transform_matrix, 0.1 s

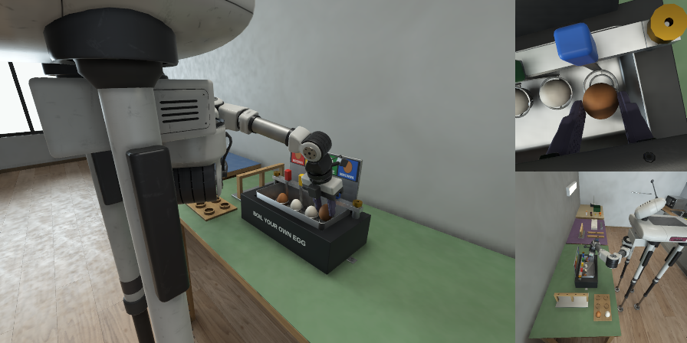R 640 -51 913, 33 0 -94, -2 -100 -1, 39. Base. Camera 46 -418 1275, 62 71 -33, 76 -66 -1
matrix: 0.943 -0.021 0.331 0.640 -0.022 -1.000 -0.002 -0.051 0.331 -0.005 -0.944 0.913; gripper: 0.039
base: 0.000 0.000 0.000

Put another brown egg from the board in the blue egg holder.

matrix: 0.943 -0.030 0.330 0.643 -0.027 -1.000 -0.013 -0.051 0.331 0.004 -0.944 0.906; gripper: 0.037
